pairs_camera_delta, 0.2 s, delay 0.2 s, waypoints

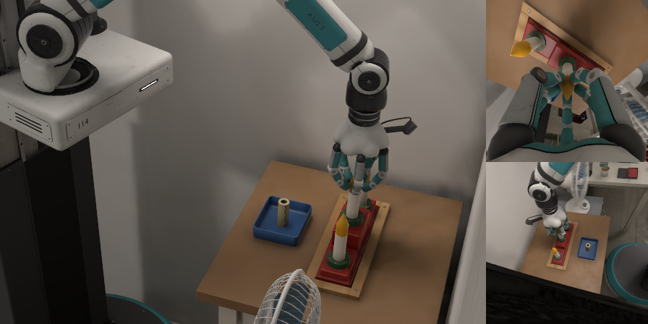R 225 40 1616, -2 82 58, -66 42 -62, 24, tips 0 -20 147, 19 -6 146, 12 16 146, -11 16 146, -19 -6 146. Camera 1125, 2 -82 -58

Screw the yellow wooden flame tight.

position x=+1 y=+1 z=+0 rotation rx=+0.7 ry=-39.5 rz=-28.3 grip=+8 thumb thumb_x=+0 thumb_y=-3 thumb_z=+0 index index_x=+3 index_y=-2 index_z=+0 middle middle_x=+2 middle_y=+3 middle_z=+1 ring ring_x=-2 ring_y=+3 ring_z=+0 little little_x=-3 little_y=-1 little_z=+1
